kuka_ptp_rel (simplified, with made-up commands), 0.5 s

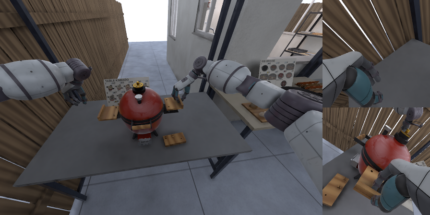R joints 102 21 -82 61 116 -79 -74, 810 8 272, -1 0 -100, -35 94 0, 8, tips 21 44 153, 32 72 154, 8 72 154. L joints 108 75 -92 97 59 -105 124, 628 651 287, 2 -2 -100, 25 -97 3, 26, tips 22 -35 153, 33 -81 154, 9 -82 154. Torso joints 493. Base. Head 12 41. Camera 190 17 728, 74 15 -66, 20 -98 0

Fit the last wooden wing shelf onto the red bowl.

R: PTP_REL {A1 -1.04, A2 -0.15, A3 0.42, A4 -0.77, A5 0.02, A6 0.39, A7 -0.78}
R: GRIP(0.0)
L: PTP_REL {A1 0.01, A2 0.03, A3 0.01, A4 0.06, A5 0.00, A6 -0.02, A7 0.02}
L: GRIP(26.0)
